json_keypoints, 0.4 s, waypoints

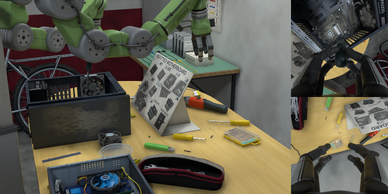R 658 -176 380, 20 5 -98, 45 88 14, 43, tips 19 -30 147, 18 30 146, -18 30 147, -18 -30 147. L 468 393 294, -8 19 -98, -62 76 19, 1, tips 20 9 144, 18 -7 145, -18 -6 145, -18 12 145. Base. Camera -385 -1315 759, 53 78 -34, 82 -57 -2
{"right": {"points": [633.6, -182.4, 497.1, 643.7, -204.3, 375.4, 672.4, -148.4, 384.2], "thumb": [18.7, -29.7, 146.8], "index": [18.4, 29.7, 146.5], "middle": [-18.4, 29.9, 146.6], "ring": [-18.4, -30.0, 146.7]}, "left": {"points": [477.1, 370.6, 412.0, 461.7, 400.9, 296.4, 474.5, 385.1, 292.5], "thumb": [19.9, 9.4, 144.3], "index": [18.4, -7.3, 145.1], "middle": [-18.4, -6.4, 144.9], "ring": [-18.4, 11.8, 145.5]}, "base": [0.0, 0.0, 0.000]}

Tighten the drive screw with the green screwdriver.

{"right": {"points": [632.8, -183.0, 497.5, 643.0, -204.6, 375.8, 671.4, -149.0, 384.6], "thumb": [18.7, -29.8, 146.7], "index": [18.4, 29.4, 146.4], "middle": [-18.4, 30.2, 146.6], "ring": [-18.4, -31.0, 146.6]}, "left": {"points": [462.9, 359.9, 387.5, 441.3, 390.7, 273.1, 459.6, 383.5, 269.5], "thumb": [18.0, -9.9, 133.5], "index": [18.4, 24.5, 124.0], "middle": [-18.4, 24.7, 124.0], "ring": [-18.4, -22.1, 124.4]}}
